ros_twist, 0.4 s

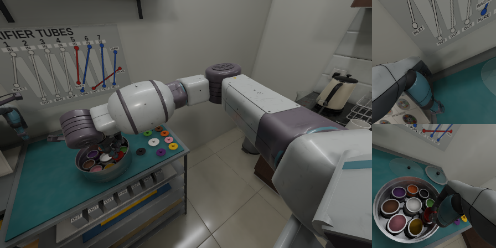R 695 -90 951, 0 0 -100, 75 -66 -1, 0, tips 21 43 153, 25 71 155, 9 55 79. L 1033 187 998, 0 -1 -100, -100 -7 0, 59, tips 21 -3 154, 22 -112 156, 8 -54 91. Base. Camera 196 -55 1420, 60 -50 -62, -64 -77 0

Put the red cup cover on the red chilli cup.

right_twist: {linear: {x: 0.000, y: -0.003, z: -0.008}, angular: {x: 0.01, y: 0.02, z: 0.00}}
right_gripper: {position: 0.000}
right_thumb: {thumb_x: 0.000, thumb_y: 0.000, thumb_z: 0.000}
right_index: {index_x: 0.000, index_y: 0.000, index_z: 0.000}
right_middle: {middle_x: 0.000, middle_y: 0.000, middle_z: 0.000}
left_twist: {linear: {x: 0.000, y: 0.000, z: 0.000}, angular: {x: 0.00, y: 0.00, z: 0.00}}
left_gripper: {position: 0.067}
left_thumb: {thumb_x: 0.000, thumb_y: 0.000, thumb_z: 0.000}
left_index: {index_x: 0.000, index_y: 0.000, index_z: 0.000}
left_middle: {middle_x: 0.000, middle_y: 0.000, middle_z: 0.000}
cmd_vel: {linear: {x: 0.000, y: 0.000}, angular: {z: 0.000}}
